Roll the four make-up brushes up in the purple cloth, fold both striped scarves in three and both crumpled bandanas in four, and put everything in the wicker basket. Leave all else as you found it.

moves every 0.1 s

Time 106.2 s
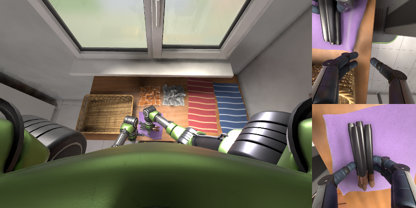C569 R487755298500600500513500599039t500472645i512528646m488528647e543655265 L459745279500600499493499400028t500523645i512478647m488478647e435651224 E500569

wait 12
Rm500492498
hold
hold
Rm500493498
hold
hold
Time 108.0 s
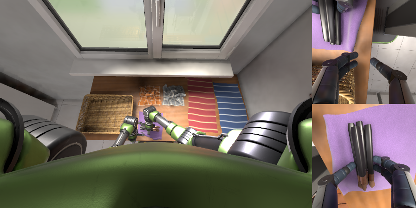C569 R487755298500600500513500599039t500472645i512528646m488528646e543655265 L459745279500600499493499400028t500523645i512478647m488478647e435651224 E500569

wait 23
Ri500492498
hold
hold
hold
hold
hold
R500501499
hold
hold
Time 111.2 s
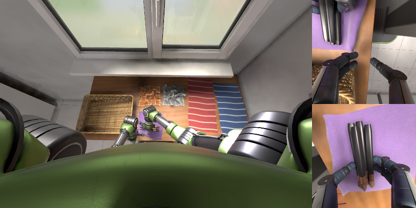C569 R487755298500600500513500599039t500472645i512528646m488528646e543655265 L459745279500600499493499400028t500523645i512478647m488478647e435651224 E500569

hold
hold
R501501501
R501501502501499500500
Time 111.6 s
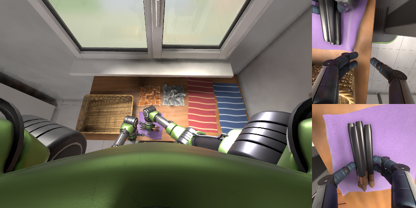C568 R487755298500600500513500599039t500472645i512528646m488528646e543655265 L459745279500600499493499400028t500523645i512478647m488478647e435651224 E500569

R501501504
R500500506500498500500m500493499
R500501508500497500500
R501501509500497500500
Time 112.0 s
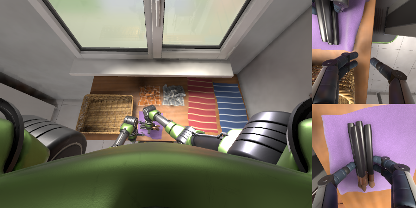C568 R487755301500600500510500600040t500471645i512528646m488528646e542654266 L459745279500600499493499400028t500523645i512478647m488478647e435651224 E500569

R501501510500497500500
R501501510500497500500
R501501510500497500500
R501501509500497500500
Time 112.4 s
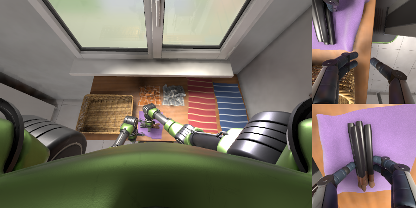C568 R487755304500600500506500600040t500471645i512528646m488528646e540654269 L459745279500600499493499400028t500523645i512478647m488478647e435651224 E500569

R501501507
R501500505501498500500
R501500503
hold
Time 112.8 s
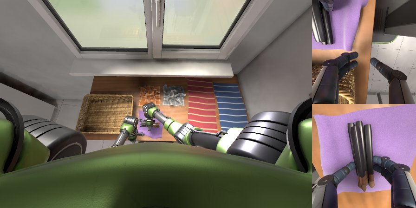C569 R487755306500600500504500600040t500471645i512528646m488528646e539653270 L459745279500600499493499400028t500523645i512478647m488478647e435651224 E500569

hold
R501501500
hold
hold
R501500500
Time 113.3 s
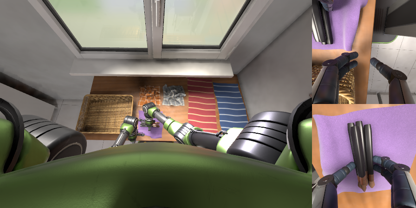C568 R487755306500600501504499600040t500471645i512528646m488528646e539653270 L459745279500600499493499400028t500523645i512478647m488478647e435651224 E500569

R501498500
R501497501499501500500
R501497502499502500500
R501498503
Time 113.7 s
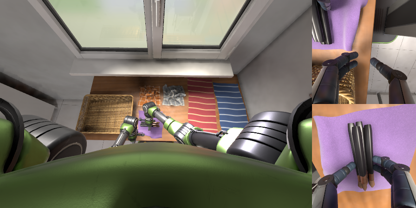C569 R487754306500600500506500600039t500472645i512527646m488528646e539653271 L459745279500600499493499400028t500523645i512478647m488478647e435651224 E500569

R502499504
R501500505500501500500
R501502504
R501503503
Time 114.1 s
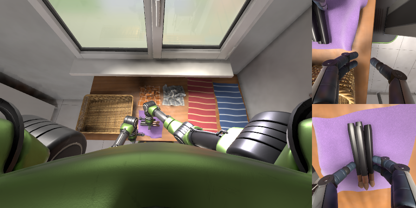C568 R488754308500600500506500600038t500472645i512527646m488527646e538653272 L459745279500600499493499400028t500523645i512478647m488478647e435651224 E500569

hold
R501502501
hold
hold
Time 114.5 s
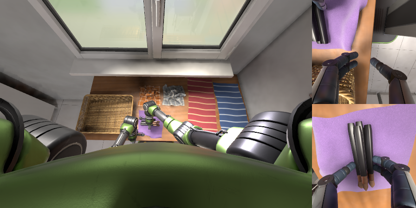C568 R488754309500600500507500600039t500472645i512527646m488528646e538653272 L459745279500600499493499400028t500523645i512478647m488478647e435651224 E500569

R500502499
hold
hold
R500500500
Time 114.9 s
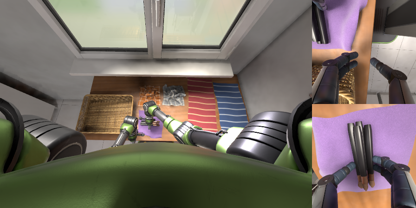C568 R488754309500600500507500600039t500472645i512527646m488528646e538653272 L459745279500600499493499400028t500523645i512478647m488478647e435651224 E500569

hold
hold
R501500499
Ri500493499
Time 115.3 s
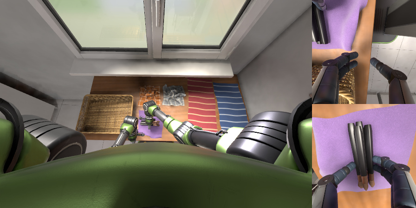C569 R488754309500600500507500600038t500472645i512527646m488528646e538653272 L459745279500600499493499400028t500523645i512478647m488478647e435651224 E500569

Rt500504499i500497499m500497499
Rt500499500i500501500m500501500
Rt500498500i500502500m500502500
Rt500497500i500503500m500503500
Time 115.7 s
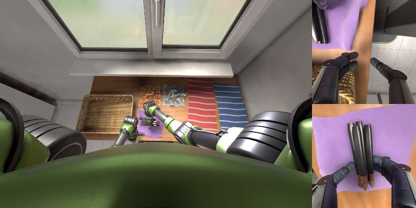C569 R488754308500600500507500600042t500470645i512529646m488529646e538653272 L459745279500600499493499400028t500523645i512478647m488478647e435651224 E500569

Rt500497500i500504500m500504500
Rt500493500i500507500m500507500
hold
hold
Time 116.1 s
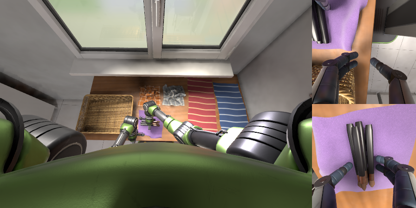C569 R488754308500600500507500600055t500464645i512535646m488536646e538653272 L459745278500600499493499400028t500523645i512478647m488478647e435651224 E500569

hold
Ri500501501
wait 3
Rt500499501
hold
hold
R500494499501500500500t500505500i500495500m500495501 Li500502500m500501500
R501486499t500512500i500488500m500488501 Lt500499500i500501500
R501477498502500500500t500512500i500488500
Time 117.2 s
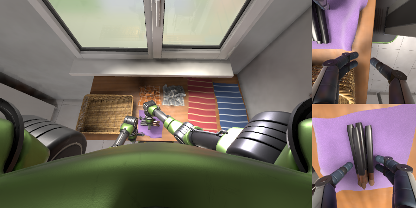C569 R488753308500600500507500600049t500467646i512532647m488532647e539653271 L459745278500600499493499400027t500523645i512479647m488479647e435651224 E500569

R503473497503500500500i500492500m500492500
R507477494503500500500t500505499i500496499m500496499
R512484489503500500500t500504500i500496500m500496500 L501499500
R521491481t500503499i500497499m500497499 L502499502
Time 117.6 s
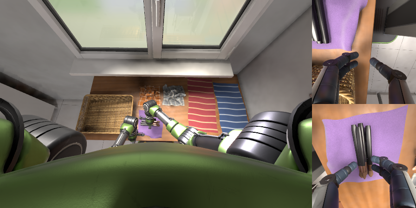C569 R490745307500600504507496600031t500476645i512524646m488524647e545655264 L459745279500600499493499400026t500522645i512479647m488479647e435651224 E500569

R529495474502500500500t500506498i500495499m500495499 L502500503
R533497468502501500500t500502500i500499500m500498500 L503500504
R533499466t500504499i500497499m500497499 L503500506
R529502464499501500500t500500501i500500501m500499500 L505500510
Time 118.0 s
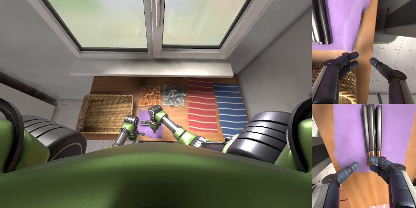C569 R499743298500600506507494600024t500480645i512521646m488520646e556656253 L459745280500600499493499400026t500522645i512479647m488479647e435652225 E500569

R525505463497500500500t500498501m500501501 L507501513
R520509466495500500500m500501501 L509503516
R515512472495500500500 L509505516
R510514481 L509508515
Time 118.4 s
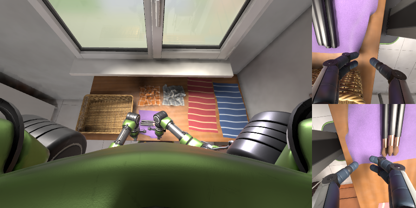C568 R507746286500600502508498600026t500478646i512521647m488521647e562656246 L462746285500600499493499400026t500522645i512479647m488479647e436653231 E500569

R506514488 L507510510
R503510494 L504508506
hold
hold
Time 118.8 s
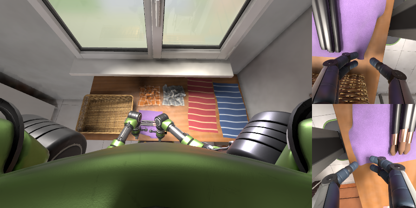C569 R508750283500600500508500600026t500478646i512521647m488521647e563656245 L463749288500600499493499400026t500522645i512479647m488479647e437654234 E500569

R500500499
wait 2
R500501499 L501501500
R500502499 L501502500
R500504499 L501504500
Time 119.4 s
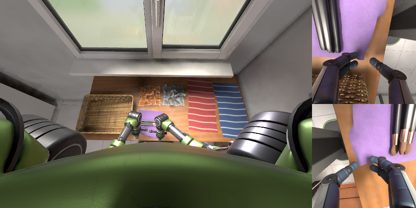C568 R508750283500600500508500600026t500478646i512521647m488521647e563656245 L464749288500600499493499400026t500522645i512479647m488479647e438654235 E500569

R501506499 L500506500
R501508499 L500508501
R501508499 L500508501
R501508498 L500508501
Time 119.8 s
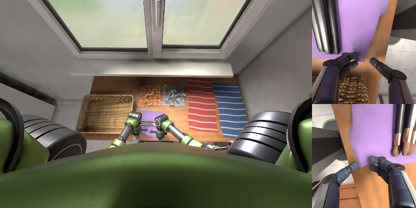C568 R508752283500600500508500600026t500478646i512521647m488521647e562656246 L464752288500600499493499400026t500522645i512479647m488479647e438655236 E500569

R501507498 L501508501
R500505499 L501506501
R500504499 L501504501
L500503500
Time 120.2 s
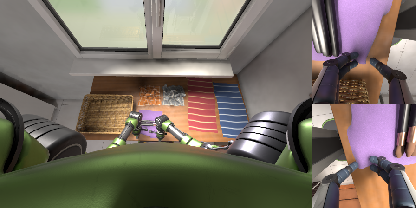C569 R509755282500600500508500600026t500478646i512521647m488521647e562656246 L464754289500600499493499400026t500522645i512479647m488479647e439655238 E500569

hold
hold
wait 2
R500501499 L500500499
R500502499 L500501499
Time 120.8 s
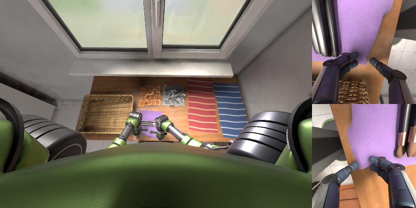C568 R509755282500600500508500600026t500478646i512521647m488521647e562656246 L464755289500600499493499400026t500522645i512479647m488479647e439655238 E500569

R500503499 L500502499
R500503500 L500502499
L500502500
Ri500501500m500501500 L500503499
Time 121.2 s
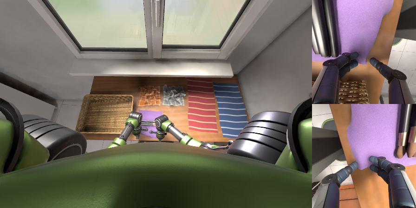C568 R509756282500600500508500600026t500478646i512520647m488520646e561656247 L464755289500600499493499400026t500522645i512479647m488479647e439655238 E500569

hold
Li500499500
hold
L500502499
Rm500501501 Li500498501m500499501
hold
Rt500505500i500496500m500496500 Lt500496501i500503501m500504501
Lt500496500
